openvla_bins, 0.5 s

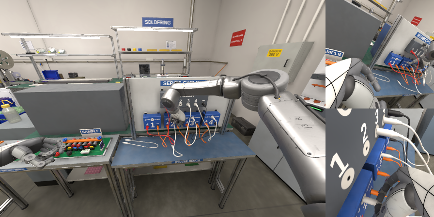R 70 91 713, -34 58 74, 94 29 20, 0, tips 18 42 121, 22 60 122, 7 47 71, -11 45 64. L -368 168 381, 88 44 17, 0 36 -93, 11, tips 17 -31 122, 18 -70 123, 7 -47 80, -11 -43 71. Base. Camera 1340, 0 -90 -44

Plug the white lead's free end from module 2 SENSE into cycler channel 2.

132 125 117 128 128 128 28 126 116 131 125 139 132 128 128 132 128 127 132 128 128 128 128 128 128 26 128 128 128 128 128 128 128 128 128 128 128 128 128 128 128
